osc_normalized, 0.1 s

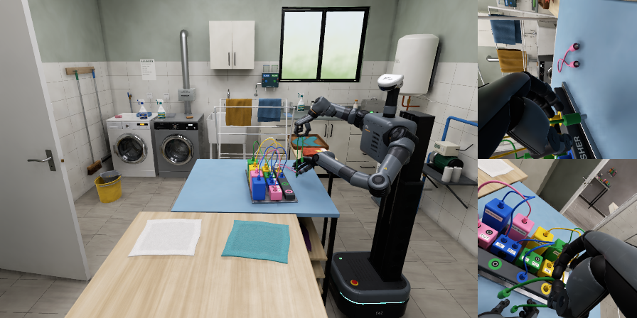R 530 -52 298, 1 1 -100, 99 -11 1, 0, tips 18 36 107, 24 51 109, 6 45 63, -14 43 56. L 528 -61 77, 74 -11 -67, 6 99 -10, 36, tips 17 -21 124, 26 -74 125, 6 -74 125, -15 -74 121. Base. Camera 956 1526 736, -4 -94 -34, -100 4 0

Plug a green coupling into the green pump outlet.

[0.000, 0.000, 0.000, 0.000, 0.000, 0.000, 0.99, 0.000, 0.000, 0.000, 0.000, 0.000, 0.000, 0.000, 0.000, 0.000, 0.000, 0.000, 0.000, 0.006, -0.001, -0.003, 0.000, 0.000, 0.000, 0.34, 0.001, 0.012, 0.000, -0.001, -0.011, 0.000, 0.000, -0.011, 0.000, 0.000, 0.000, 0.000, 0.000, 0.000, 0.000]
